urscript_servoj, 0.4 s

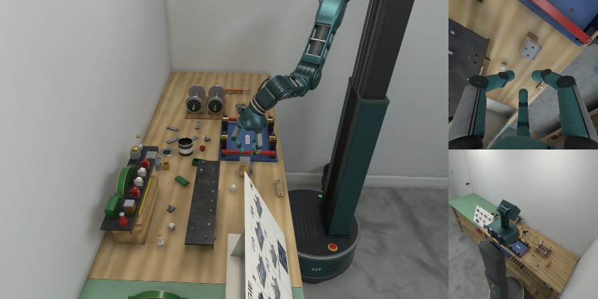R joints -60 30 79 -34 -84 -124, 387 412 141, 3 5 -100, -100 -1 -3, 36, tips 0 -26 153, 23 13 152, -23 13 153. Torso joints 819. Base. Camera 430 1420 854, 4 -81 -58, -100 -5 1
servoj([-1.0491, 0.5314, 1.3754, -0.5899, -1.4726, -2.1596])
rq_move(194)
set_thumb([0.000, -0.026, 0.153])
set_index([0.023, 0.013, 0.152])
set_middle([-0.023, 0.013, 0.153])
set_torso([0.819])
set_base([0.000, 0.000, 0.0000])

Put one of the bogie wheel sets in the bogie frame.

servoj([-0.8407, 0.5284, 1.3787, -0.6521, -1.5589, -2.0148])
rq_move(193)
set_thumb([0.000, -0.026, 0.152])
set_index([0.022, 0.013, 0.152])
set_base([0.000, 0.000, 0.0003])
